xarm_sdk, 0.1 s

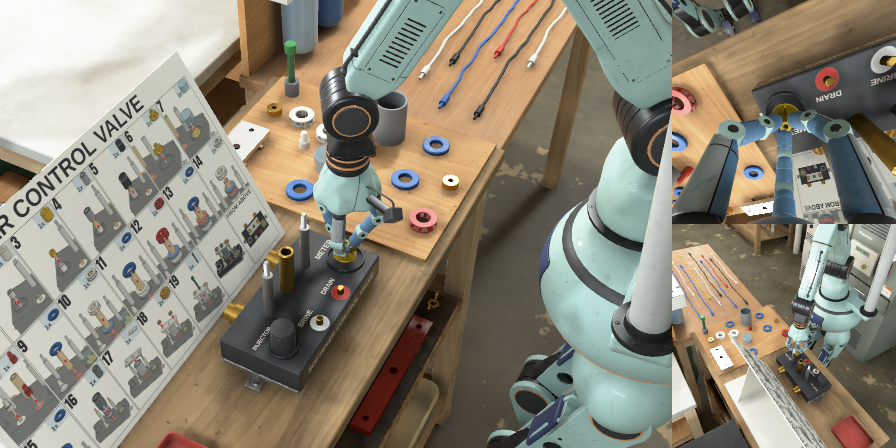R 355 192 90, -1 0 -100, 77 64 0, 8, tips 0 -11 146, 12 6 146, -10 7 146. Base. Camera -49 1047 1067, 31 -63 -71, -89 -45 1
arm.set_servo_cartesian([355.2, 192.4, 89.5, -179.8, -0.3, 129.6])
arm.set_gripper_position(49)
arm.move_thumb(0.0, -10.8, 146.1)
arm.move_index(12.0, 6.1, 145.9)
arm.move_middle(-10.3, 6.5, 146.1)
base.move(0.0, 0.0, 0.0)

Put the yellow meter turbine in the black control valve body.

arm.set_servo_cartesian([355.2, 192.4, 81.1, -179.9, -0.3, 129.6])
arm.set_gripper_position(0)
arm.move_thumb(0.0, -3.6, 142.3)
arm.move_index(2.4, 0.6, 140.8)
arm.move_middle(0.2, 1.8, 140.3)
